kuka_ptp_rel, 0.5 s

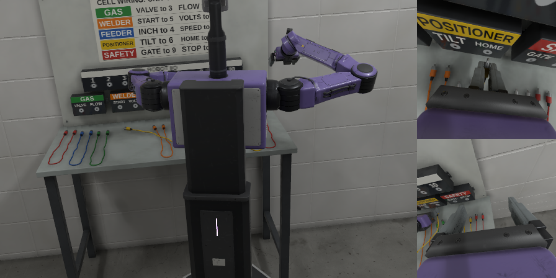R joints 98 72 103 125 45 76 25, 556 -224 1108, 79 18 -59, 23 -97 0, 94. L joints 87 34 85 106 9 100 61, 598 112 914, 69 17 -71, 24 -97 0, 15. Torso joints 700. Base. Camera -1446 -211 1628, 90 16 -41, 15 -99 -6

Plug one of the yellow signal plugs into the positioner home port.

L: PTP_REL {A1 -7.12, A2 -2.11, A3 -2.74, A4 -2.51, A5 -6.29, A6 -3.41, A7 5.63}
L: GRIP(13.6)
